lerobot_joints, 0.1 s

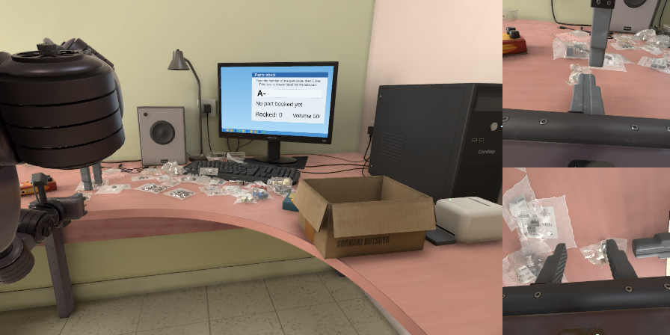R joints 104 -17 -136 35 -70 48 59, 622 11 43, 0 -2 -100, -100 7 0, 50. L joints 31 19 -86 100 81 -36 -169, 548 25 25, 100 2 -8, 2 -100 0, 0. Torso joints 540. Camera -236 -384 321, 96 -10 -26, -10 -99 1
{"right_j1.pos": 104.2, "right_j2.pos": -17.4, "right_j3.pos": -136.3, "right_j4.pos": 34.6, "right_j5.pos": -70.1, "right_j6.pos": 47.7, "right_j7.pos": 59.1, "right_grip.pos": 45, "left_j1.pos": 31.2, "left_j2.pos": 19.1, "left_j3.pos": -86.0, "left_j4.pos": 99.5, "left_j5.pos": 80.7, "left_j6.pos": -36.1, "left_j7.pos": -168.7, "left_grip.pos": 0, "t1.pos": 539.9}

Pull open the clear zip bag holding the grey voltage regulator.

{"right_j1.pos": 104.5, "right_j2.pos": -16.8, "right_j3.pos": -136.0, "right_j4.pos": 35.9, "right_j5.pos": -68.7, "right_j6.pos": 47.1, "right_j7.pos": 56.9, "right_grip.pos": 45, "left_j1.pos": 29.6, "left_j2.pos": 16.3, "left_j3.pos": -82.6, "left_j4.pos": 95.9, "left_j5.pos": 80.1, "left_j6.pos": -34.6, "left_j7.pos": -169.3, "left_grip.pos": 0, "t1.pos": 540.0}
